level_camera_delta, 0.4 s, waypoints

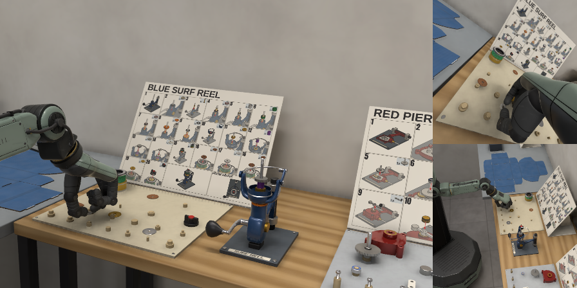R -259 428 975, 0 100 0, 59 0 80, 1, tips 22 41 128, 24 70 130, 8 52 87, -13 48 77. Base. Camera 440, 1 25 97, 100 -5 0

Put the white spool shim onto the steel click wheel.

R500488500501499500499t500502499i500498499m500500496r500500497 B500500500
